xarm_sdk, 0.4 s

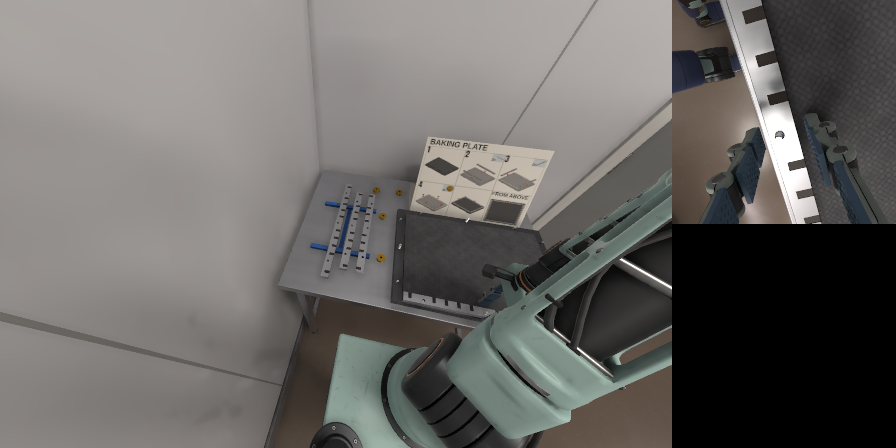R 274 -225 71, -1 1 -100, 100 -1 -1, 42. Base. Head 12 52. Camera -6 151 715, 60 13 -79, 21 -98 0
arm.set_servo_cartesian([274.1, -225.5, 71.1, -179.6, -0.4, 89.6])
arm.set_gripper_position(258)
base.move(0.0, 0.0, 0.0)
head.move(12.1, 52.0)

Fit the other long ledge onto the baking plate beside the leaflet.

arm.set_servo_cartesian([278.6, -216.6, 101.6, -180.1, -0.5, 91.1])
base.move(-0.1, -0.2, 0.0)
